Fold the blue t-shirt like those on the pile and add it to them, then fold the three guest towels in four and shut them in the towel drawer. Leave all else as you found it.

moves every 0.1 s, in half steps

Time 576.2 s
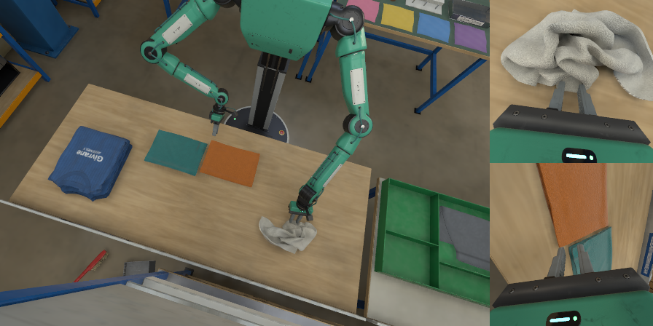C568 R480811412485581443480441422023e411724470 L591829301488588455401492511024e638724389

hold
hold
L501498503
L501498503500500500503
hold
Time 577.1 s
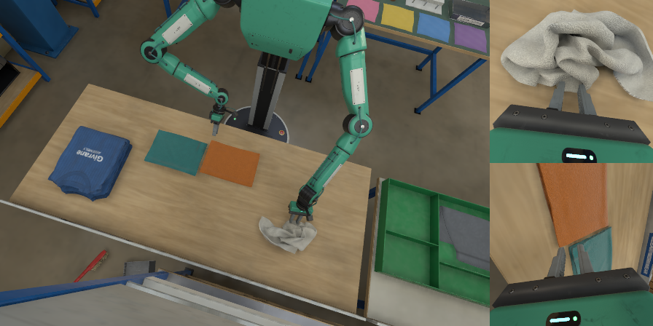C568 R480811412485581443480441422023e411724470 L591829301488589455401492511024e638724389

L499500502
L499500502
L500502500
L500502500498500499503
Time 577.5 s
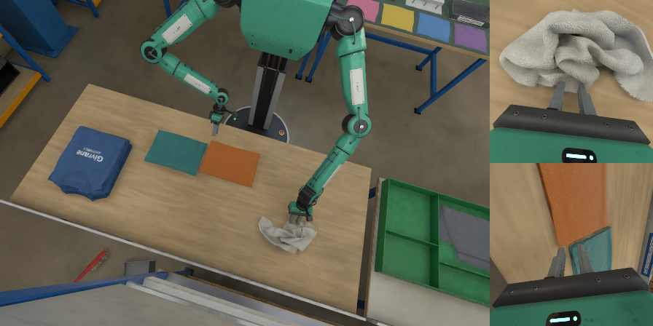C568 R480811412485581443480441422023e411724470 L591829300488589455401492511024e637724388

hold
L501500503
L502502501500500500497
hold
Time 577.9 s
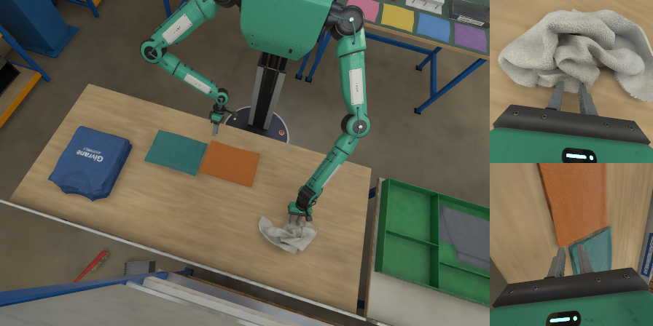C568 R480811412485581443480441422023e411724470 L591830300488588454401493511025e636725388

hold
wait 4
L499500502
hold
L499500502
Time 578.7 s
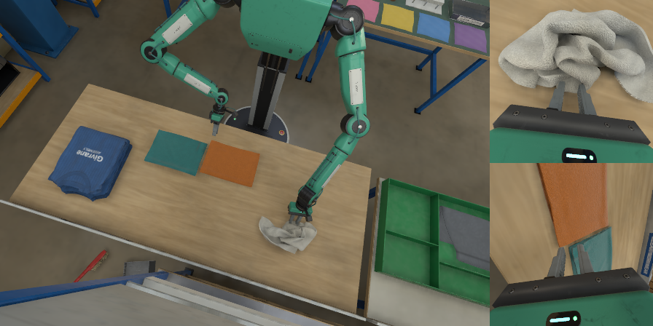C568 R480811412485581443480441422023e411724470 L591830300488588455401493511024e636725388

L500502500500500500495
hold
hold
hold
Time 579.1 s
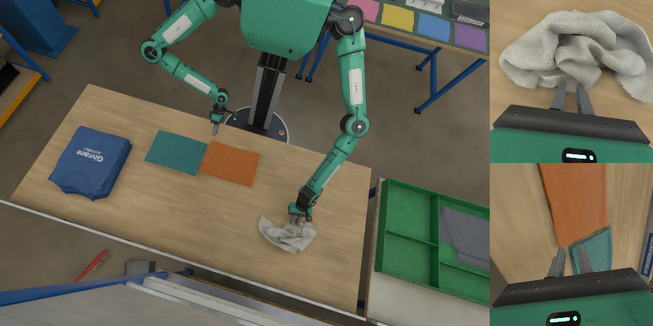C568 R480811412485581443480441422023e411724470 L591830300489588455401493511019e635725388

L499502502499500502495
hold
L501502503
hold
L501502503502500501495
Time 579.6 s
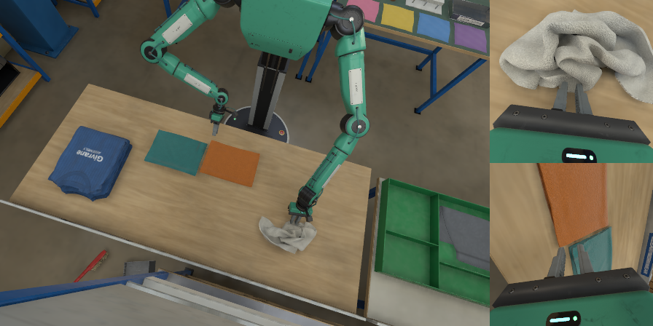C568 R480811412485581443480441422023e411724470 L591830300488588454401492511015e636725389

hold
L499502502
hold
L501502503500500500495
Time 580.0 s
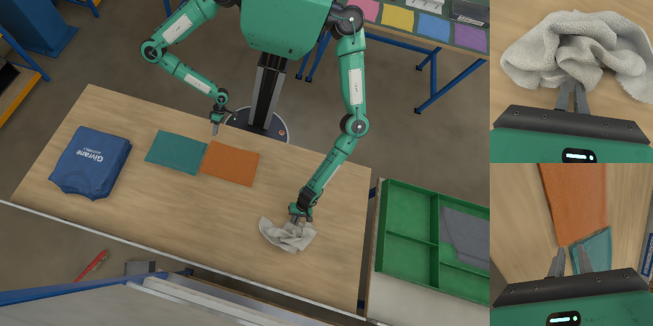C568 R480811412485581443480441422023e411724470 L591830299488588455401492511010e635725388

L502502501500500500495
hold
L499502502
hold
hold
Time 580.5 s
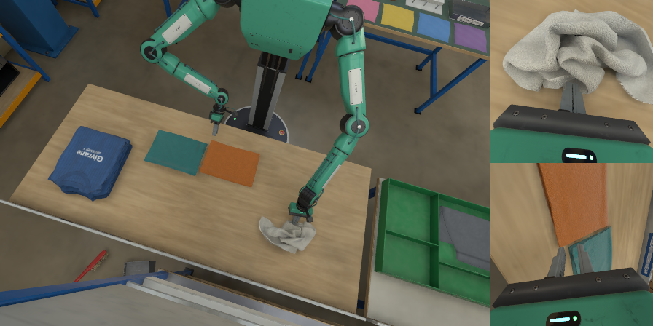C568 R480811412485581443480441422023e411724470 L591831299488588455401492511000e635725388

hold
hold
L499504502
hold
L501502503
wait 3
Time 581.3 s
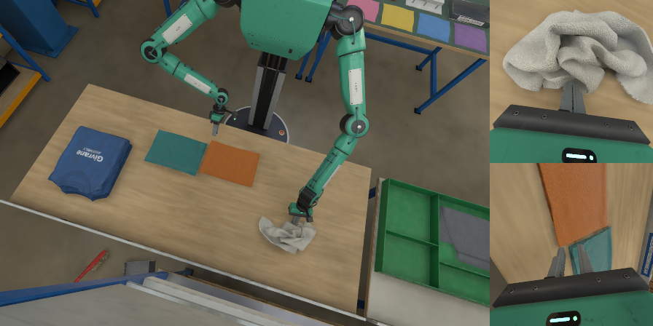C568 R480811412485581443480441422023e411724470 L591831299488588455401492511000e635725388

L499504502
hold
L501502503
hold
hold
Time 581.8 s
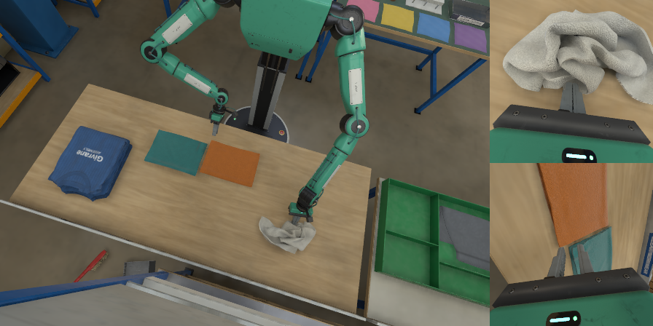C568 R480811412485581443480441422023e411724470 L591831299488588455401492511000e635725388

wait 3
L499504502
hold
L500502504
hold
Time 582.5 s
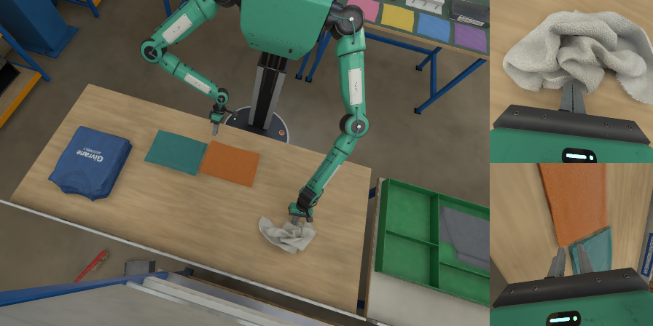C568 R480811412485581443480441422023e411724470 L591831299488588455401492511000e635725388

L499504502
hold
hold
hold
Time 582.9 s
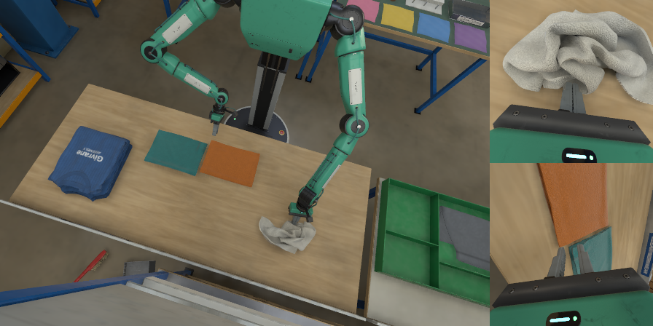C568 R480811412485581443480441422023e411724470 L591831299488588455401492511000e635725388

L501502503
hold
hold
hold
L499504502
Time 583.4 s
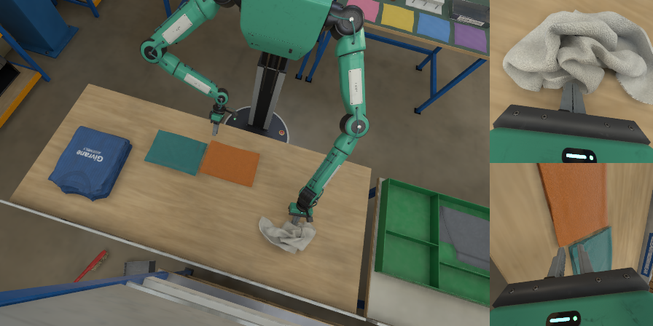C568 R480811412485581443480441422023e411724470 L591831299488588455401492511000e635725388

hold
hold
hold
L500502504
hold
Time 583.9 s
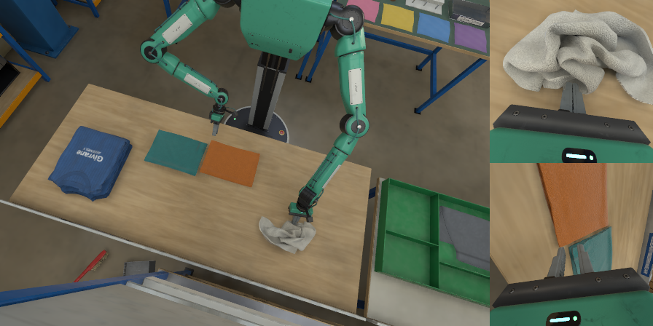C568 R480811412485581443480441422023e411724470 L591831299488588455401492511000e635725388

L499504502
hold
hold
hold
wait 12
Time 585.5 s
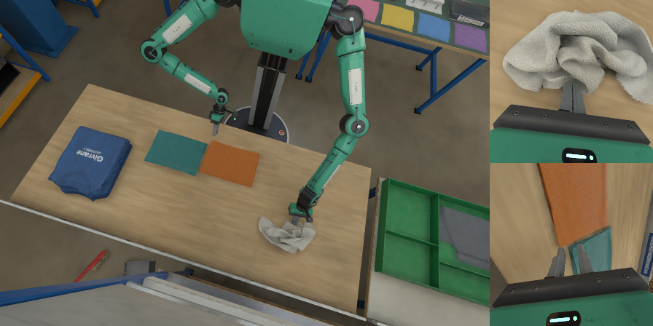C568 R480811412485581443480441422023e411724470 L591831299488588455401492511000e635725388

L498502504499506497512
L495502504499514493500
L493502505500518491516
L490502506500518491500
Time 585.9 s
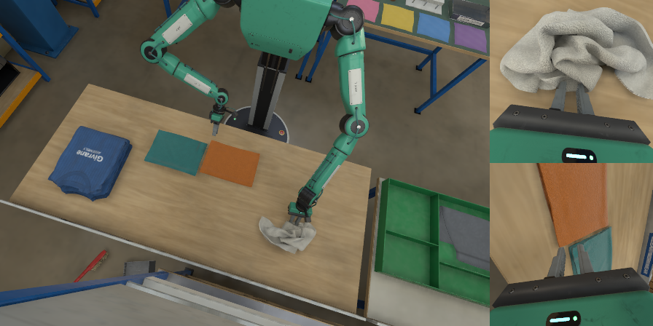C568 R480811412485581443480441422023e411724470 L590831299488589455402497519019e634725388

L488502505499514493508
L487500507
L490500506500502500508
L490500506
